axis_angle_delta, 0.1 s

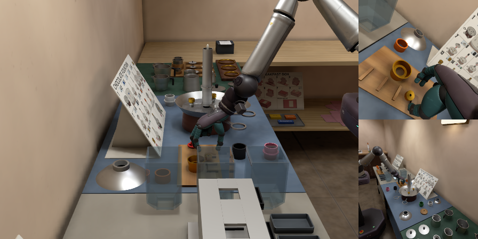R 560 -84 58, 0 0 -100, 100 -1 0, 47, tips 15 16 124, 24 78 125, 6 78 125, -10 40 66, -21 39 60. Base. Camera 657 1063 642, 0 -92 -39, -100 1 -1

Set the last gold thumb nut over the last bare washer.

position: 0.0 0.0 -1.3; gripper: 3.6; thumb: 0.0 0.6 0.0; index: 0.0 -0.5 0.0; middle: 0.0 -0.5 0.0; ring: 0.0 0.0 0.0; little: 0.0 0.0 0.0
